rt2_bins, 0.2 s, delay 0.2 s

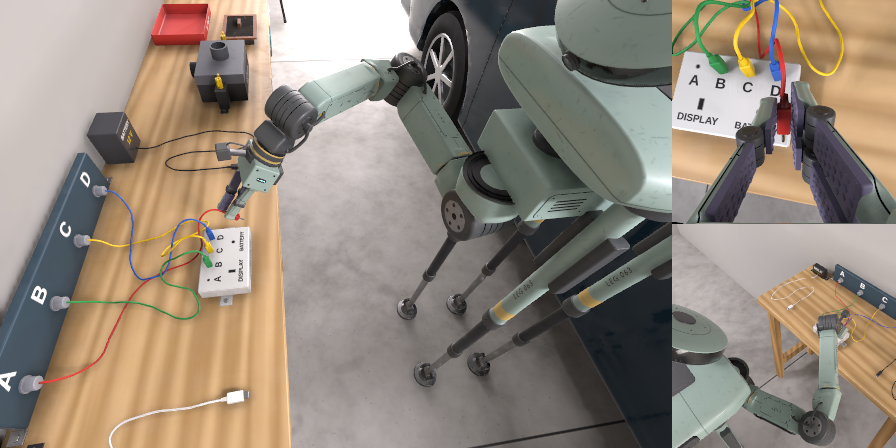R 733 -76 983, 57 16 -80, 15 -98 -9, 11. Base. Camera 602 373 1532, -12 -57 -81, -99 14 4

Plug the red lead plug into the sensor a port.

0 132 157 129 134 87 137 255 128 128 128
